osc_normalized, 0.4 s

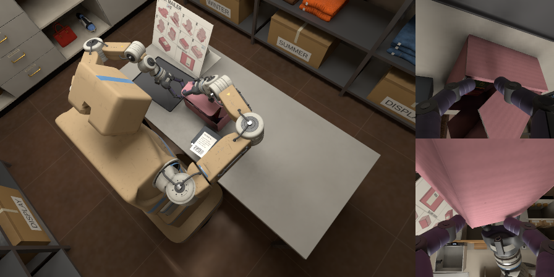R 401 103 182, -1 74 -67, -100 1 3, 46, tips 0 -32 146, 0 31 146. L 393 159 92, 28 -55 -78, 89 46 -1, 22, tips 0 19 146, 0 -19 146. Base. Camera 15 -493 1125, 24 34 -91, 68 -73 -9

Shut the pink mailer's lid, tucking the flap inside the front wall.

[0.006, -0.001, -0.048, -0.002, -0.271, 0.000, 0.28, 0.000, 0.000, 0.000, 0.000, 0.000, 0.000, 0.003, -0.005, -0.027, 0.000, 0.000, 0.000, 0.65, 0.000, 0.000, 0.000, 0.000, 0.000, 0.000, 0.000, 0.000, 0.000]
